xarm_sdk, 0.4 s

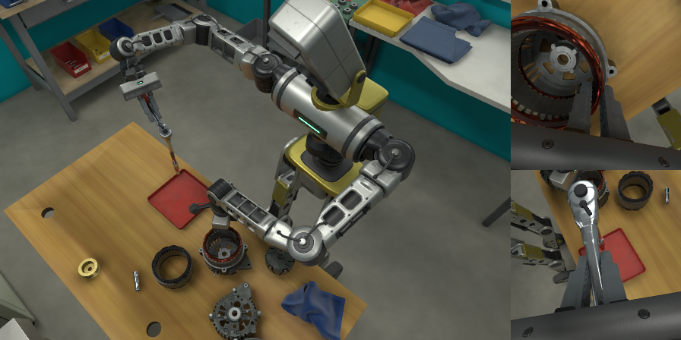R 366 -386 379, 11 64 -76, 98 -18 -1, 13. L 374 -69 112, 2 3 -100, -77 -64 -3, 11. Base. Camera 656 382 1176, -39 -43 -82, -74 68 0
right.set_servo_cartesian([366.3, -386.1, 379.5, -179.4, -40.2, 79.5])
right.set_gripper_position(99)
left.set_servo_cartesian([374.5, -68.9, 111.7, -178.3, 0.5, -50.0])
left.set_gripper_position(84)
base.move(0.0, 0.0, 0.0)

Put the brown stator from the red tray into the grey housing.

right.set_servo_cartesian([367.5, -386.7, 380.0, -179.3, -40.3, 79.4])
right.set_gripper_position(0)
left.set_servo_cartesian([375.0, -68.4, 89.6, -177.5, 1.1, -50.1])
left.set_gripper_position(2)
base.move(0.0, -0.2, 0.0)
